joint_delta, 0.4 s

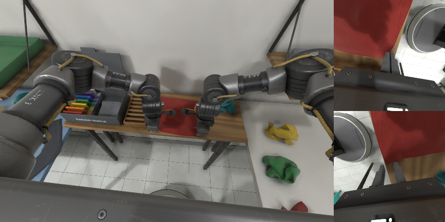R joints 86 13 -117 100 -63 -11 85, 472 -116 44, 5 0 -100, 100 0 5, 26. L joints 79 13 -110 94 -67 -15 80, 474 100 21, 4 -1 -100, -100 0 -4, 2. Torso joints 794. Base. Head 6 54. Camera 122 7 680, 58 6 -81, 10 -99 0

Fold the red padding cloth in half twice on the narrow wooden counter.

R476492493478513485487500 L500500500498500501499498 B500500500
